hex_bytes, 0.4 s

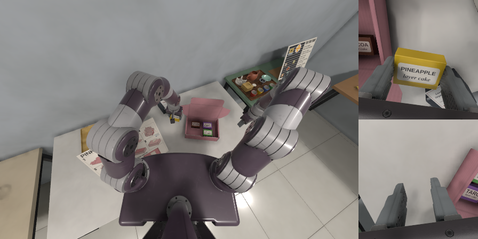R 417 695 371, -1 100 5, -91 1 -42, 38. L -29 705 432, 2 99 13, -97 -1 26, 68. Base. Head 0 60. Camera 869, 0 87 50, 100 0 0

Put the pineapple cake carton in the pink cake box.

8008008008008008009918A228899C7D38116B1501800800800800800
